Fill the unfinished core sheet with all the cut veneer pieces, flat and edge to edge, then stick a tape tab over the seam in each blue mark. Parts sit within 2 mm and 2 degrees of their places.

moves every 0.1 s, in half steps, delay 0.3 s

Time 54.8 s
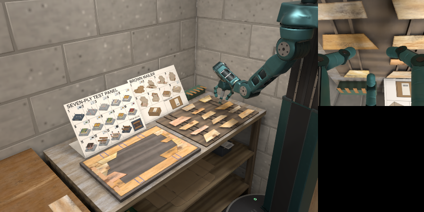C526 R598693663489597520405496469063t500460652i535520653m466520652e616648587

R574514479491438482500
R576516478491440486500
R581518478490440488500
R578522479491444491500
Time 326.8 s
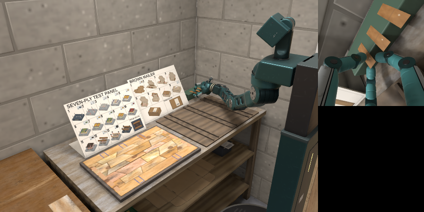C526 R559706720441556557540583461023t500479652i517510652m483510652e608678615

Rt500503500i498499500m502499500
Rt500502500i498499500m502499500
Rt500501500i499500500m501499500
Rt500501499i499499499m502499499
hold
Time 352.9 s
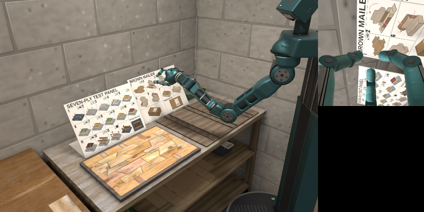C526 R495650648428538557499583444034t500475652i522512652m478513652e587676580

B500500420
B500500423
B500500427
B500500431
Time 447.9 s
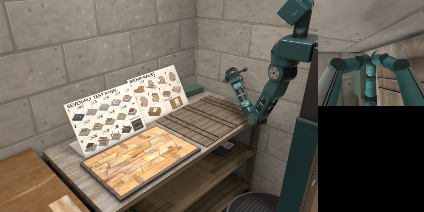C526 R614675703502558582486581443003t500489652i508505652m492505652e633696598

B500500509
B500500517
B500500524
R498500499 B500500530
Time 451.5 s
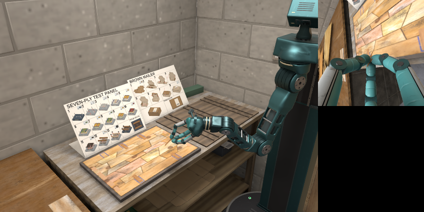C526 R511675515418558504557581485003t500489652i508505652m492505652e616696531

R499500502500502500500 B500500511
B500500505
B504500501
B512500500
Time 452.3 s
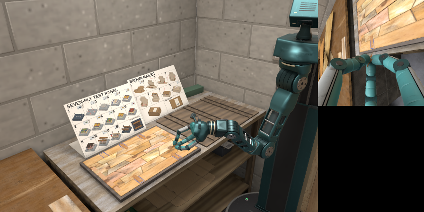C526 R511675503418557499557581487003t500489652i508505652m492505652e615696525

B552500499
B558500499
B563500499
B566500499
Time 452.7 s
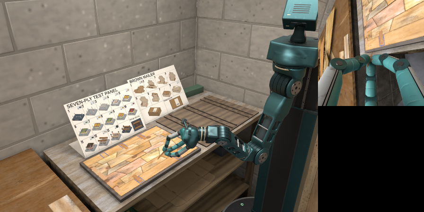C526 R498675490418558499557581487003t500489652i508505652m492505652e601696512

B569500499
B570500499
B570500499
B570500499
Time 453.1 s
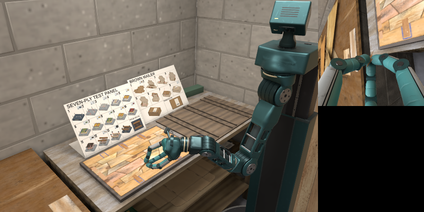C526 R477675470418558500557581487003t500489652i508505652m492505652e581696492

B567500499
B563500499
B558500499
B553500499
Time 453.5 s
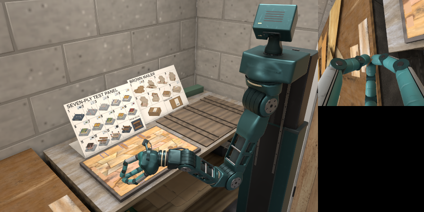C526 R456675449418558500557581487003t500489652i508505652m492505652e560696471

B546500499
B539500500
B530500500
B522500500
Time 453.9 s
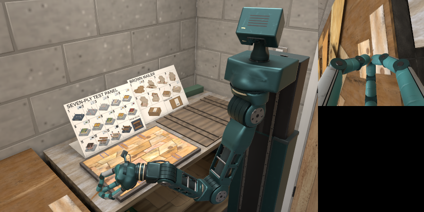C526 R439675433418558500557581487003t500489652i508505652m492505652e544696455

B513500500
B505500498
B500500487
B499500469
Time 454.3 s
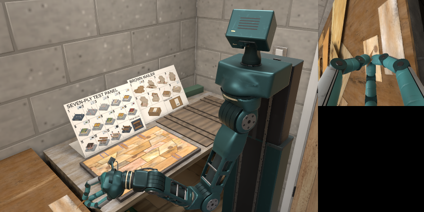C526 R432675426418558500557581487003t500489652i508505652m492505652e536696447

R500498504 B500500452
B500500441
B500500438
B500500443
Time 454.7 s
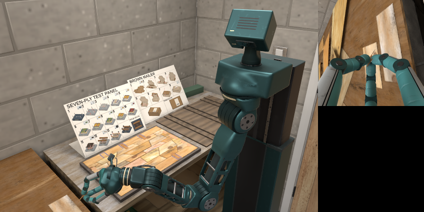C526 R429675438419558507556581482003t500489652i508505652m492505652e534696451

B500500454
B500500471
R499500497
R500500496
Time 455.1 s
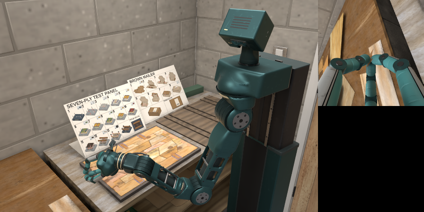C526 R425675462421558519553581474003t500489652i508505652m492505652e531696457

hold
hold
hold
hold
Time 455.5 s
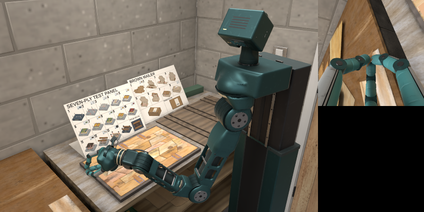C526 R424675467421558522552581472003t500489652i508505652m492505652e530696459

R494498512500502500500
R488496528500506500500
R479500550499512497500
R472506571501516494500
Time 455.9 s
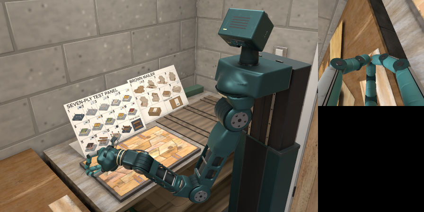C526 R424675468421558522552581472003t500489652i508505652m492505652e530696460

R471514586502518492500
R475518593502520492500
R480518596502520492500
R486520598500520491500
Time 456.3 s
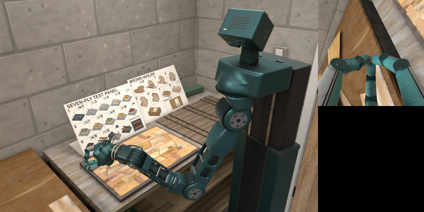C526 R419676479425560529551580468003t500489652i508505652m492505652e526694461

R490522598500520491500
R495524598500520491500
R500524597498518490500
R504524597499518488500
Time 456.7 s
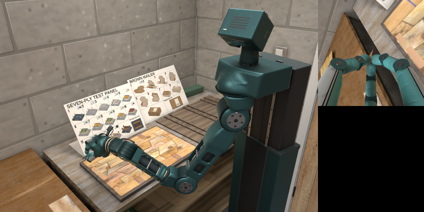C526 R416680501435565540551576460003t500489652i508505652m492505652e519691467

R512530596499518488500
R515532593499518488500
R519536582497516487500
R521538569497514487500
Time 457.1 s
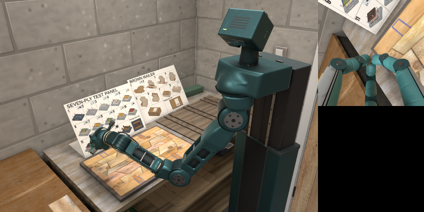C526 R416687525448570548551571452003t500489652i508505652m492505652e514687475

R519536546498510490500
R512526524499506493500
R507516508
hold
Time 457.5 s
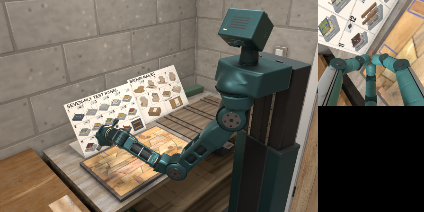C526 R421695540459575552552566445003t500489652i508505652m492505652e512685481

hold
hold
hold
hold
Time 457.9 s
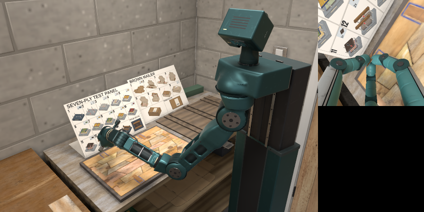C526 R422697541461576552552565445003t500489652i508505652m492505652e513686481

hold
R501498498
hold
hold
hold
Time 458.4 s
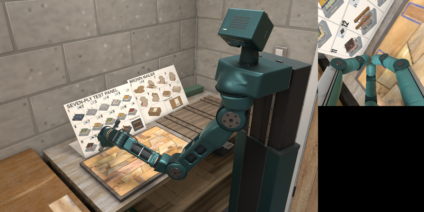C526 R422697541461576552552565445003t500489652i508505652m492505652e513686481

R500506500498500499500
R498510499
R498516499
R502520496
R506520492498500499500
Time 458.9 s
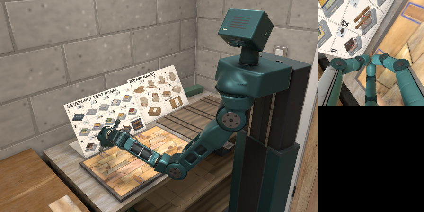C526 R422698541461577551553564444003t500489652i508505652m492505652e513686481

R510516489496500495500
R513516489492500494500
R513516489489500490500
R509512491489500490500
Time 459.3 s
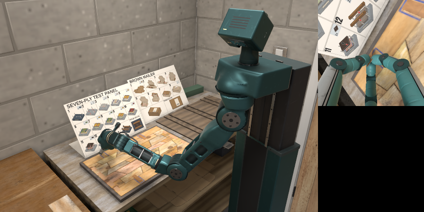C526 R422702540462577551553563444003t500489652i508505652m492505652e514687480

R504506493489500490500
R502504496
hold
hold
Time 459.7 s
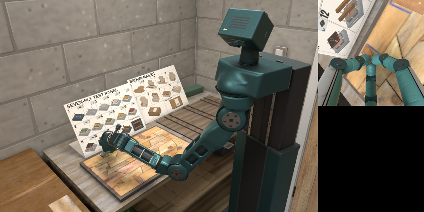C526 R425705537466582546557557440003t500489652i508505652m492505652e514686481

hold
R500498500500498500500
R500498500497498496500
R500504500488498489500
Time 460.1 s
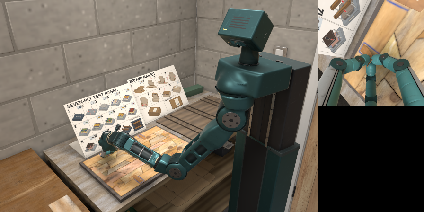C526 R425705537469584543558553438003t500489652i508505652m492505652e513686481

R499508502477500479500
R495508504468500470500
R493508505464500466500
R493506505462500465500
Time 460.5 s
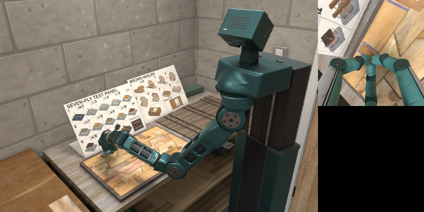C526 R425706537473589538562546436003t500489652i508505652m492505652e509682484

R495504506465500467500
R495502506470500471500
R495504504474500476500
R499502502483500485500
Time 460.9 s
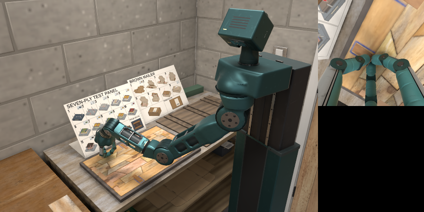C526 R424708537497599513569511428003t500489652i508505652m492505652e496665493

hold
hold
hold
R498502499
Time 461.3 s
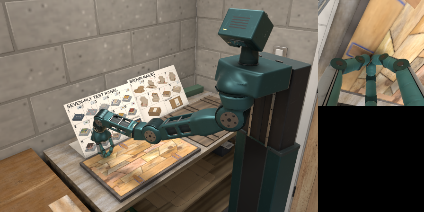C526 R424708538512599498569490428003t500489652i508505652m492505652e489651498

hold
hold
R498502499
R498506499
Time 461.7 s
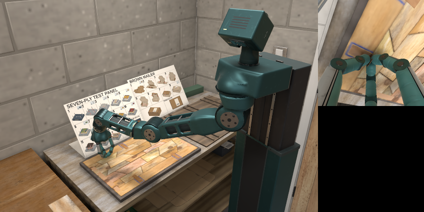C526 R424709538513599497569489428003t500489652i508505652m492504651e489650498

R500508500500502500500
R501508498
R501508498
hold
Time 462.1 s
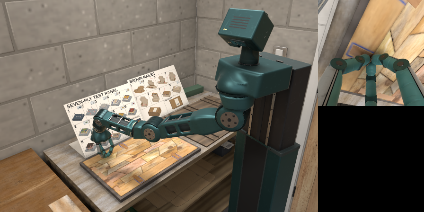C526 R424709538512599497569490428002t500489652i508505652m493504651e489650499

R501508498
Rt500497501i502501501m497502501
Rt500490501i509505501m490506501
Rt500486501i513508501m486508502
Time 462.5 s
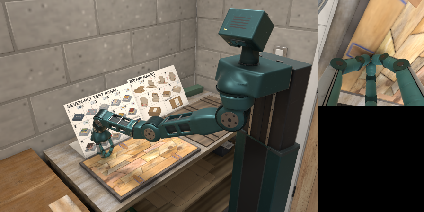C526 R424709538512599498568490428002t500489651i508505652m493504651e489650498

Rt500485502m485509502
Rt500485503i507504500m484509503
Rt500486503m484509503
Rt500486503m485509503
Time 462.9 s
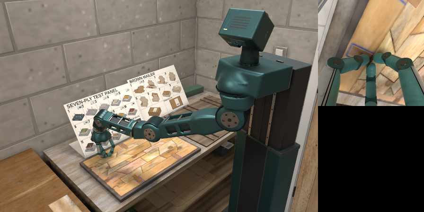C526 R424709538512599498568490428015t500484650i517510652m489506650e489650499

Rt500488503m498501501
R503508499496500503500m503498500
R506508496494500504500t500491504
R513508493493500505500
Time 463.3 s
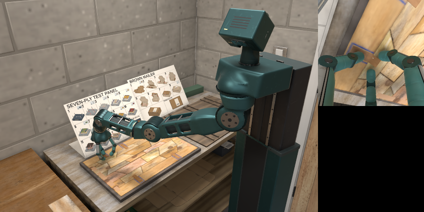C526 R424709537512599498568490428037t500475651i522512652m473515653e489650498

R515510488493500505500
R520512483t500496502
R523512478t500500501
R523514478t500504500
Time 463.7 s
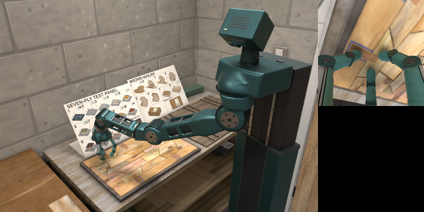C526 R425708536507600495569491428038t500469653i522513652m477513653e492657498

R521514481t500506500
R516514486t500507499
Rt500508499
Rt500507498
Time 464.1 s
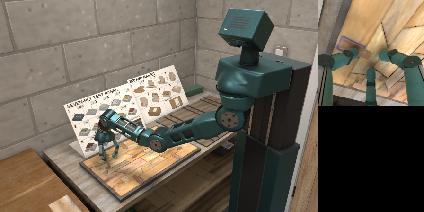C526 R428708533505600494569492428040t500466655i522513652m477513653e496664496

R505512496496500495500t500506499
R505504496t500504499
R504494497
R503480499
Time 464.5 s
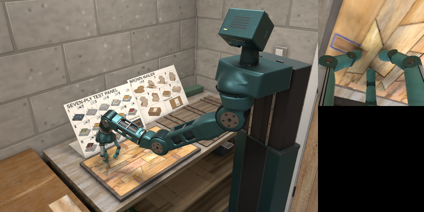C526 R429708532506600494569492428035t500473653i522513652m477513653e496665495

R502466501t500499500
R502464501t500498500
R500468500
R500476500
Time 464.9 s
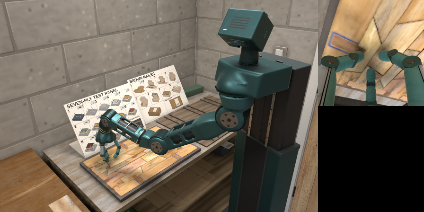C526 R430706531507599492569490428033t500477652i522513652m477513653e495663496

R500486500t500499500
R500494500
hold
hold
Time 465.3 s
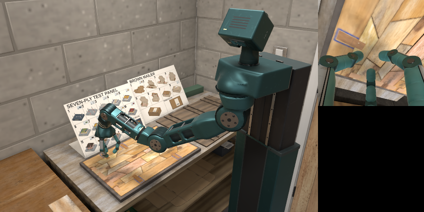C526 R430700532507599492569490428034t500475652i522513652m477513653e494662496

hold
R501488498t500494500i505503500m496503500
R501470498t500489500i510506500m491505500
R501448498t500484500i514508500m487508500
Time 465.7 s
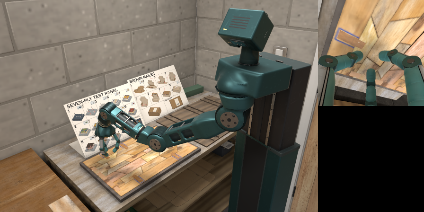C526 R430699532507599492569489428035t500474652i522513652m477513653e494661496

R505430496t500483500i516509500m484509500
R509418491t500483500i516509500m484509500
R514414487t500483500i516509500m484509500
R520420479t500482500i516509500m484509500
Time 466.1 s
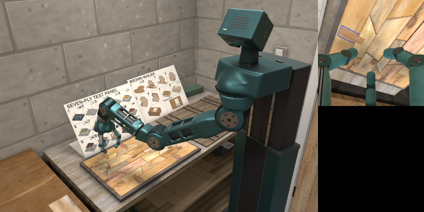C526 R430689531507599492569489428065t500458653i535520653m465520653e492658497

R522432475t500482500i517510500m484510500
R522458475t500481500i517510500m483510500
R520478479t500483499i516509499m484509499
R511492488t500488500i513507499m487508499
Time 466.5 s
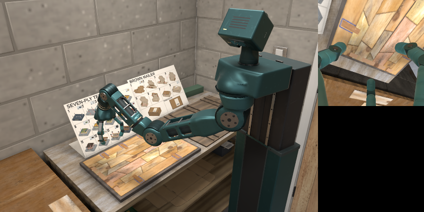C526 R434672527507599493569490428110t500436653i554531653m446531653e490653497

hold
Rt500496500
Rt500496499
Rt500498499
